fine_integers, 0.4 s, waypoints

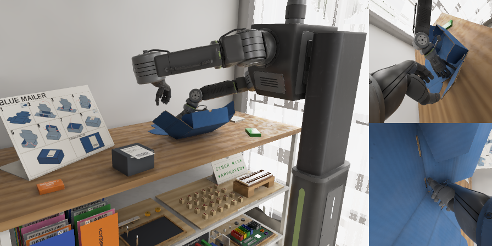R 585 39 19, 19 -18 -96, 6 98 -18, 0, tips 54 81 67, 19 68 88, 4 70 93, -11 66 89, -26 58 77. L 560 182 199, 20 4 -98, -18 98 0, 35, tips 12 -15 104, 18 -63 105, 3 -63 105, -10 -63 102, -23 -65 92. Base. Camera -535 965 487, 74 -62 -27, -64 -77 2
58519,3883,1944,599,29295,-2698,0,5375,8080,6710,1913,6773,8801,448,7039,9347,-1103,6637,8889,-2634,5804,7671,56032,18237,19910,-2667,29207,338,3493,1213,-1542,10415,1803,-6301,10505,304,-6290,10519,-1036,-6345,10226,-2323,-6512,9186,0,0,0

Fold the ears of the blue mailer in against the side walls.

58480,4545,1940,593,29281,-2673,0,5375,7979,6710,1961,6798,8827,449,7046,9352,-1100,6624,8885,-2635,5793,7667,56027,18214,19912,-2665,29209,342,3498,1226,-1588,10412,1799,-6308,10503,307,-6373,10513,-1031,-6336,10223,-2312,-6491,9183,-7,0,0
